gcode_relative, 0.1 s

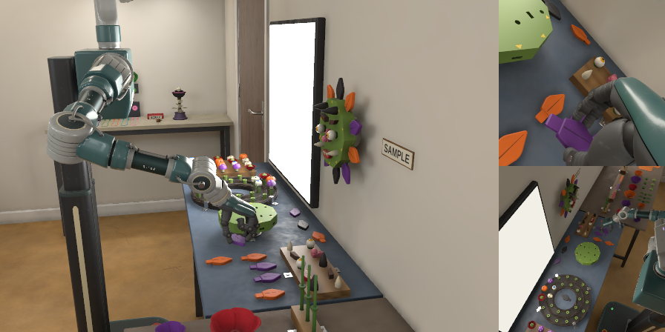R 390 -470 94, -1 0 -100, 96 28 0, 32, tips 15 22 124, 23 69 126, 6 69 125, -9 40 59, -21 40 53. Base. Camera 217 -1596 626, 17 94 -28, 98 -18 -1

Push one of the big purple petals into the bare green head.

G91 G1 X15.5 Y13.5 Z0.6 A0.0 B0.1 C0.8 S16.6
M100 (ring) 0.1 0.9 -1.3
M100 (little) -0.3 1.1 -1.7
